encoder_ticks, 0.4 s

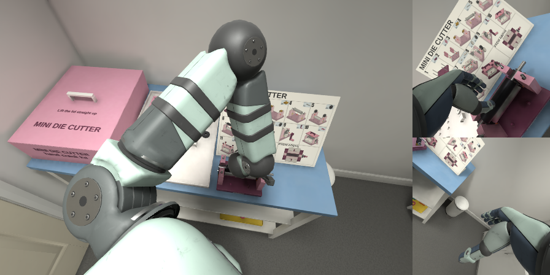R joints 139 105 58 119 72 1 -94, 389 -412 240, 2 -1 -100, 94 34 1, 81, tips 13 -10 103, 18 89 104, 4 90 105, -10 90 102. L joints 118 3 33 129 59 32 52, 421 160 136, 1 -1 -100, -91 -41 -1, 31, tips 13 -17 104, 18 -61 106, 3 -61 106, -10 -61 102. Torso joints 839. Base. Head 43 55. Camera 106 47 741, 41 39 -82, 69 -73 0
3629,3245,2709,3406,2862,2064,984,81,13,-10,103,18,89,104,4,90,105,-10,90,102,3390,2077,2426,3517,2715,2415,2645,31,13,-17,104,18,-61,106,3,-61,106,-10,-61,102,839,0,0,2048,2543,2676

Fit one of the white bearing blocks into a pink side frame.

3629,3245,2709,3409,2863,2065,987,81,13,-10,103,18,89,104,4,90,105,-10,90,102,3406,2145,2386,3557,2662,2483,2537,31,13,-17,104,18,-62,106,3,-62,106,-10,-62,102,839,0,0,2048,2542,2676
